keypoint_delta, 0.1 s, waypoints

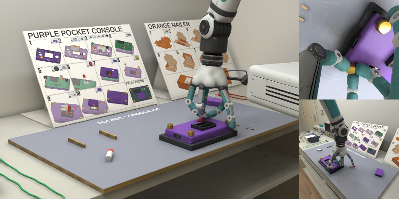R 170 377 1286, -5 100 -6, -94 -6 -34, 12, tips 0 -12 132, 89 -29 145, 14 8 133, -2 14 133, -89 -29 145. Base. Camera 424, 1 25 97, 100 -2 0

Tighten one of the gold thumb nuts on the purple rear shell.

R500501500491500493511502504t500522477i500500500m478484477r508479480l499500500 B500500500
